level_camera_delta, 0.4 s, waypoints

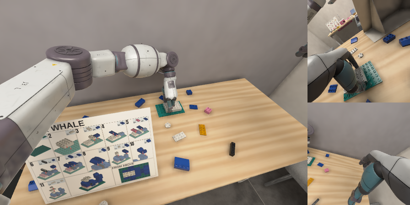R 485 190 344, 0 100 0, 19 0 98, 119, tips 21 -14 152, 30 130 154, 6 130 155. L 82 557 510, 0 100 0, -24 0 97, 37, tips 23 -19 153, 21 -96 154, 9 -56 78. Base. Head 11 46. Camera 594, 0 72 69, 100 0 0

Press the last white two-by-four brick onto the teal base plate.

R500500500 L500507500500500500485t501471494i504528495m500500500 B500500500 E499500
